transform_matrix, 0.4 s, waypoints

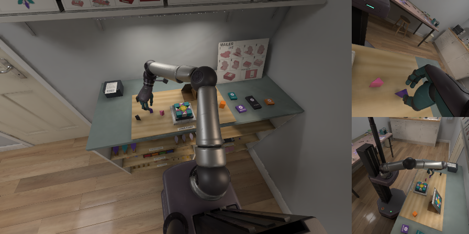R 545 203 896, 0 0 -100, -80 60 0, 23, tips 15 28 125, 24 66 125, 7 66 126, -10 40 66, -21 39 59. Base. Head -12 54. Camera 15 139 1487, 57 -12 -81, -20 -98 0
matrix: -0.597 -0.803 0.001 0.545 -0.803 0.597 -0.001 0.203 0.000 -0.001 -1.000 0.896; gripper: 0.023; thumb: 0.015 0.028 0.125; index: 0.024 0.066 0.125; middle: 0.007 0.066 0.126; ring: -0.010 0.040 0.066; little: -0.021 0.039 0.059
base: 0.000 0.000 0.000
head: -0.204 0.949

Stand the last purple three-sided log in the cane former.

matrix: -0.593 -0.805 0.002 0.544 -0.805 0.593 -0.001 0.203 0.000 -0.002 -1.000 0.889; gripper: 0.014; thumb: 0.015 0.032 0.124; index: 0.024 0.061 0.126; middle: 0.007 0.060 0.126; ring: -0.010 0.040 0.067; little: -0.021 0.040 0.059
